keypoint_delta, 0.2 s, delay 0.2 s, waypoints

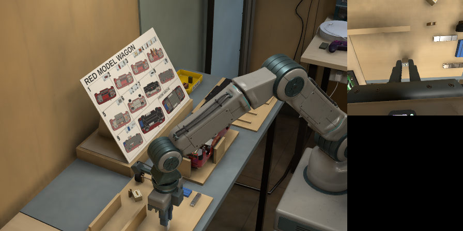R -35 937 870, -1 100 0, 45 0 89, 15. Camera 983, -1 57 82, 100 2 0

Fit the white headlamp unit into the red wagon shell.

R500485501508500512494500486
